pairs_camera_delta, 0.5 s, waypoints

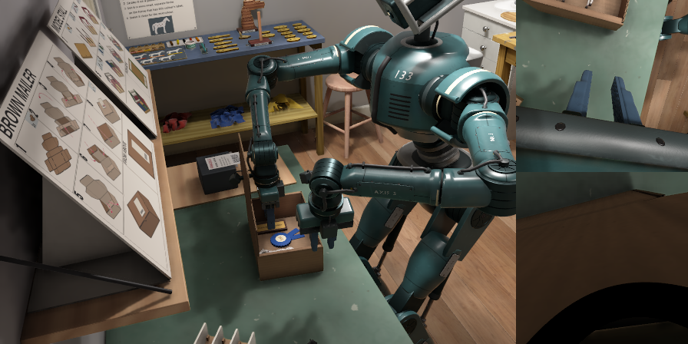R 32 130 1412, 8 85 52, -14 -51 85, 46. L 141 157 1115, 4 70 72, 99 -14 8, 26. Base. Camera 884, -9 -85 -52

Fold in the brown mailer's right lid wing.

R: position x=-2 y=-90 z=-23 rotation rx=-4.6 ry=-7.3 rz=+1.2 grip=-40 | L: position x=+0 y=-21 z=+50 | base forward=+0 left=+0 turn_left=+0.0
